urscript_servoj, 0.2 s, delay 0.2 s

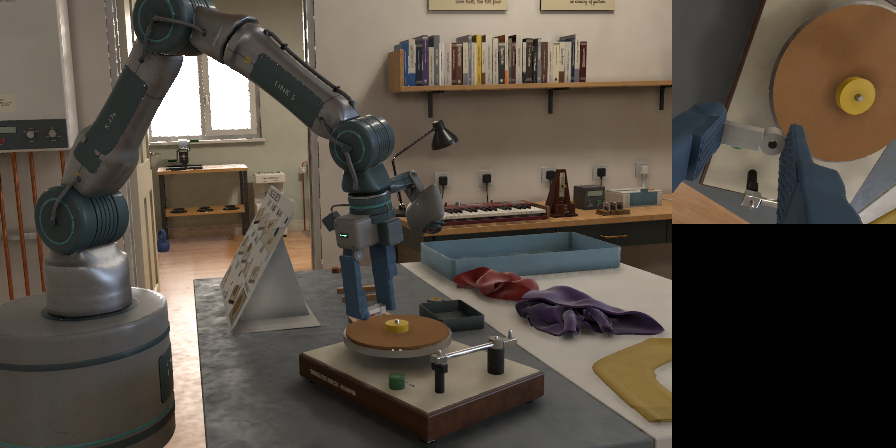R joints 35 31 96 9 49 16, 523 -314 163, 12 6 -99, 84 53 13, 44. Torso joints 152. Base. Camera 287 -1327 460, 16 97 -16, 99 -17 -3
servoj([0.6176, 0.5384, 1.6830, 0.1571, 0.8563, 0.2872])
rq_move(130)
set_torso([0.152])
set_base([0.000, 0.000, 0.0000])

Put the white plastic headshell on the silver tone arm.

servoj([0.6223, 0.5527, 1.6556, 0.1559, 0.8716, 0.2898])
rq_move(147)
